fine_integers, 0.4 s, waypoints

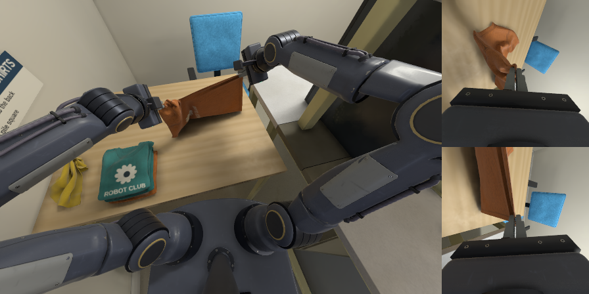R 581 -134 249, 68 27 -68, 62 28 73, 3. L 443 170 235, 77 -12 -63, 64 24 73, 2. Base. Head -5 58. Camera 40 -6 586, 53 -5 -85, -9 -100 0
58103,-13374,24949,13859,21113,8914,261,44322,16974,23516,14809,17784,5621,249,0,0,0,-858,10130

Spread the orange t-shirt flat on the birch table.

53579,-15869,20001,14745,21688,7682,0,39628,14647,18907,15358,18765,4578,0,52,-80,1,-892,10111
